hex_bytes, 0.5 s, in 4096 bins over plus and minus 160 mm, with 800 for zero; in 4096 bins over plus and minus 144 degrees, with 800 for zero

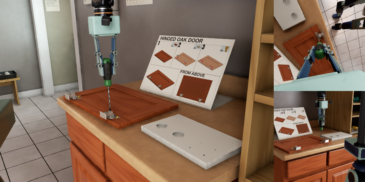R -111 187 892, 1 100 -3, -89 -1 -45, 31. Base. Camera 378, -1 29 96, 100 3 0

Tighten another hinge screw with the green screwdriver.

7DF7EF8057FB7FBB69D65800800800
